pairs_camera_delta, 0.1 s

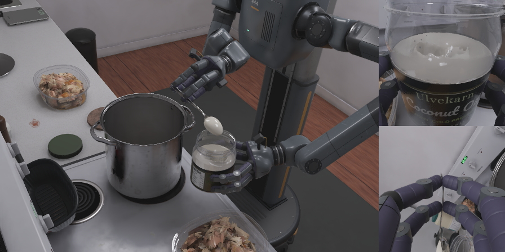R -22 -99 1147, -62 45 -64, -41 51 76, 0, tips 23 -6 175, 22 9 175, -22 8 175, -22 -8 176. L 66 120 1210, -98 18 -5, -15 -62 77, 106, tips 22 63 176, 22 -62 177, -22 -64 176, -22 64 176. Camera 1006, 6 -79 -61

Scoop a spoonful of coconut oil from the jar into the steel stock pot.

R: position x=-36 y=-25 z=+15 rotation rx=+2.7 ry=-0.3 rz=+3.4 thumb thumb_x=+0 thumb_y=+18 thumb_z=-10 index index_x=+0 index_y=-22 index_z=-11 middle middle_x=-1 middle_y=-20 middle_z=-10 ring ring_x=-1 ring_y=+17 ring_z=-8 | L: position x=+0 y=-3 z=+0 rotation rx=-0.1 ry=+0.0 rz=+0.0 grip=-15 thumb thumb_x=+0 thumb_y=-28 thumb_z=-2 index index_x=+0 index_y=+44 index_z=-6 middle middle_x=+0 middle_y=+45 middle_z=-6 ring ring_x=+0 ring_y=-45 ring_z=-6
